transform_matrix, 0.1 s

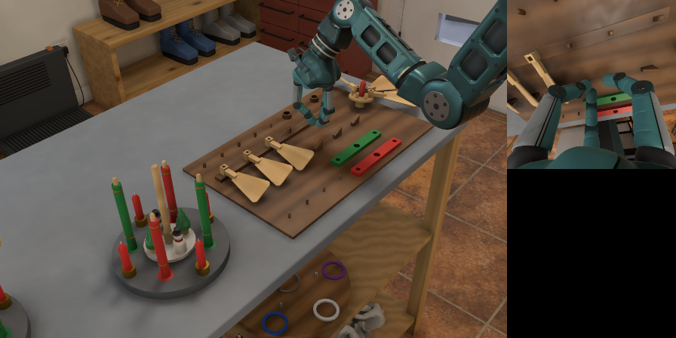R 504 87 71, -3 -1 -100, -51 -86 2, 14, tips 0 -9 153, 25 15 152, -8 4 153. Base. Camera -298 685 690, 70 -38 -60, -51 -86 -5
matrix: 0.861 -0.508 -0.028 0.504 -0.509 -0.861 -0.011 0.087 -0.019 0.023 -1.000 0.071; gripper: 0.014; thumb: 0.000 -0.009 0.153; index: 0.025 0.015 0.152; middle: -0.008 0.004 0.153
base: 0.000 0.000 0.000

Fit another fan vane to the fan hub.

matrix: 0.795 -0.606 -0.011 0.514 -0.606 -0.795 -0.001 0.139 -0.008 0.007 -1.000 0.066; thumb: 0.000 -0.008 0.152; index: 0.025 0.014 0.152; middle: -0.008 0.005 0.152
